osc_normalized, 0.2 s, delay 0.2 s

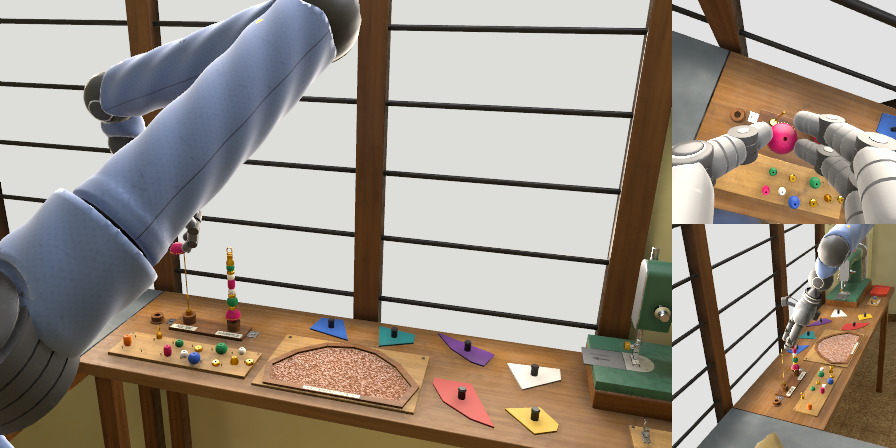R 754 -55 1020, 45 -3 -89, 20 -97 13, 20, tips 0 -23 177, 15 19 177, -15 21 178. Camera -344 -691 1493, 91 24 -33, 25 -97 1

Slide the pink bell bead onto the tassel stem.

[0.091, 0.017, 0.001, -0.017, 0.003, 0.000, 0.92, 0.000, 0.000, 0.000, 0.000, 0.000, 0.000, 0.000, 0.000, 0.000]
